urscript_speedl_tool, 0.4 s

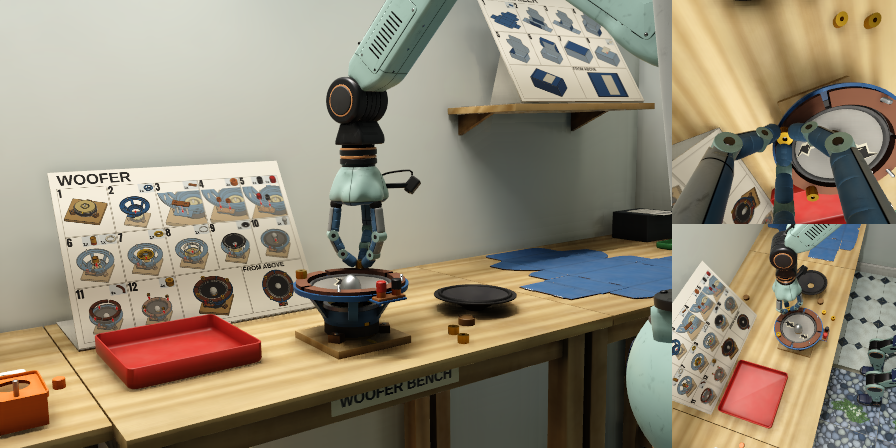R 34 206 1094, 0 100 1, -34 1 -94, 11, tips 0 -13 147, 12 7 147, -12 7 146. Base. Camera 321, 0 14 99, 100 3 0

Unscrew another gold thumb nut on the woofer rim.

speedl(in_tool([-0.001, -0.001, 0.001, 0.00, 0.00, -1.93]), a=5)
rq_move(255)
set_thumb([0.000, 0.000, 0.000])
set_index([0.000, 0.000, 0.000])
set_middle([0.000, 0.000, 0.000])
set_base([0.000, 0.000, 0.000])
